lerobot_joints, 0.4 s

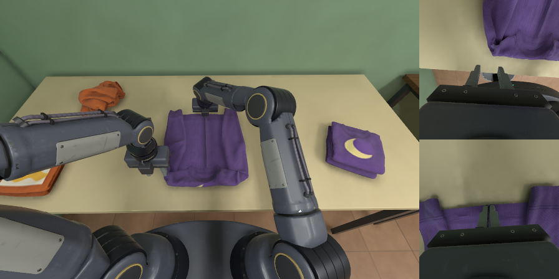R joints -18 71 7 54 -41 50 42, 668 19 17, 31 1 -95, 0 -100 -1, 3. L joints -33 6 -16 129 -22 52 32, 306 169 137, 1 0 -100, 0 -100 0, 40. Torso joints 476. Base. Head 0 54. Camera 45 1 679, 58 0 -81, 0 -100 0
{"right_j1.pos": -18.2, "right_j2.pos": 71.4, "right_j3.pos": 6.6, "right_j4.pos": 54.1, "right_j5.pos": -40.8, "right_j6.pos": 50.3, "right_j7.pos": 42.0, "right_grip.pos": 3, "left_j1.pos": -32.8, "left_j2.pos": 6.2, "left_j3.pos": -16.1, "left_j4.pos": 129.3, "left_j5.pos": -22.4, "left_j6.pos": 52.4, "left_j7.pos": 31.7, "left_grip.pos": 36, "t1.pos": 475.6, "forward.pos": 0.0, "left.pos": 0.0, "turn_left.pos": 0.0, "pan.pos": -0.1, "tilt.pos": 54.3}

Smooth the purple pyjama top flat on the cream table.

{"right_j1.pos": -17.5, "right_j2.pos": 78.4, "right_j3.pos": 8.2, "right_j4.pos": 38.3, "right_j5.pos": -39.0, "right_j6.pos": 57.8, "right_j7.pos": 34.8, "right_grip.pos": 1, "left_j1.pos": -32.8, "left_j2.pos": 6.1, "left_j3.pos": -16.1, "left_j4.pos": 129.4, "left_j5.pos": -22.4, "left_j6.pos": 52.5, "left_j7.pos": 31.8, "left_grip.pos": 36, "t1.pos": 475.5, "forward.pos": 0.0, "left.pos": -0.1, "turn_left.pos": 0.0, "pan.pos": -0.1, "tilt.pos": 54.3}
